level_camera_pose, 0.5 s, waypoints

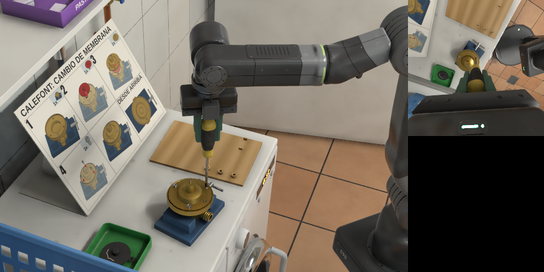R 20 912 1044, 0 100 0, 99 0 13, 29. Camera 1152, 1 66 75, 100 -1 0
R505728511500600500599500513029

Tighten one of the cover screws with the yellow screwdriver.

R505729511500600501548500412019
